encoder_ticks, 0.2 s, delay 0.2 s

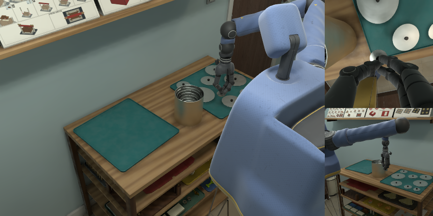R joints 113 57 -120 126 -75 7 -100, 585 -339 1009, -6 2 -100, -24 -97 -1, 0, tips 0 -7 176, 15 9 179, -15 6 177. Torso joints 765. Base. Camera -423 816 2081, 63 -46 -63, -59 -80 -1
3329,2702,686,3479,1193,2127,908,0,0,-7,176,15,9,179,-15,6,177,765,0,0,2048

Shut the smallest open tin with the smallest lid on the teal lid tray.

3392,2600,687,3461,1207,2213,905,0,0,1,172,15,-1,175,-15,1,175,766,0,0,2048
